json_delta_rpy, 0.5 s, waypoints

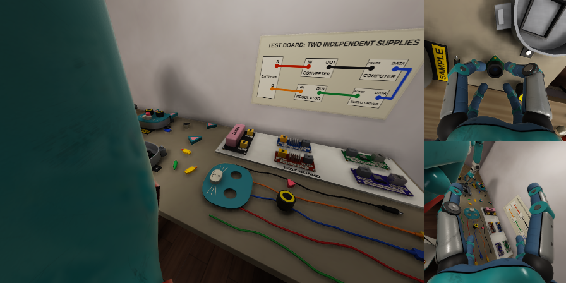R 288 -111 453, 1 98 -18, 99 -4 -11, 126, tips 0 -73 123, 72 0 123, 0 72 123, -72 0 123. L 73 676 49, -1 0 -100, 7 -100 0, 46, tips 0 30 124, 30 0 123, 0 -30 123, -30 0 123. Base. Head 59 31. Camera 122 77 310, 44 73 -52, 86 -52 0

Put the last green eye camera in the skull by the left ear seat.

{"right": {"position": {"x": 0.5, "y": 0.3, "z": -0.2}}, "left": {"position": {"x": -0.9, "y": 0.2, "z": -24.1}, "thumb": {"thumb_x": 0.0, "thumb_y": 0.1, "thumb_z": 0.0}, "index": {"index_x": -0.3, "index_y": 0.0, "index_z": 0.0}, "middle": {"middle_x": 0.0, "middle_y": -0.4, "middle_z": -0.1}, "ring": {"ring_x": 0.2, "ring_y": 0.0, "ring_z": -0.1}}, "base": {"forward": -1.1, "left": 0.0, "turn_left": 0.0}}
